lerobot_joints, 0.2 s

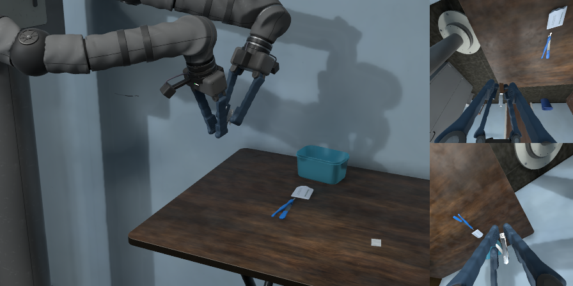R joints 70 -5 -62 49 -142 101 120, 632 127 171, -1 34 -94, -97 23 9, 10. L joints 92 -23 108 61 57 123 -3, 640 165 195, -12 -49 -86, 97 -23 0, 34. Camera 1487 -1040 678, -56 75 -35, 80 59 0
{"right_j1.pos": 70.3, "right_j2.pos": -5.1, "right_j3.pos": -61.5, "right_j4.pos": 48.9, "right_j5.pos": -141.8, "right_j6.pos": 100.6, "right_j7.pos": 120.0, "right_grip.pos": 8, "left_j1.pos": 91.8, "left_j2.pos": -23.4, "left_j3.pos": 108.1, "left_j4.pos": 60.8, "left_j5.pos": 56.8, "left_j6.pos": 122.8, "left_j7.pos": -2.7, "left_grip.pos": 27}

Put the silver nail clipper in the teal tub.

{"right_j1.pos": 70.3, "right_j2.pos": -5.1, "right_j3.pos": -61.5, "right_j4.pos": 48.9, "right_j5.pos": -141.8, "right_j6.pos": 100.6, "right_j7.pos": 120.0, "right_grip.pos": 0, "left_j1.pos": 93.0, "left_j2.pos": -23.7, "left_j3.pos": 112.1, "left_j4.pos": 61.3, "left_j5.pos": 56.7, "left_j6.pos": 118.5, "left_j7.pos": -0.5, "left_grip.pos": 27}
